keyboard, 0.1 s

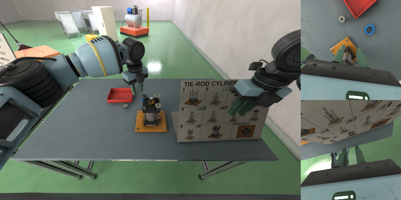R 311 283 224, -1 100 0, 100 1 -7, 26. L -68 343 412, -1 100 0, 76 0 65, 36. Base. Head 0 45. Camera 503, 0 71 71, 100 0 0

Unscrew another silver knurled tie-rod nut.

L> d13 r10 s4 i1 e11
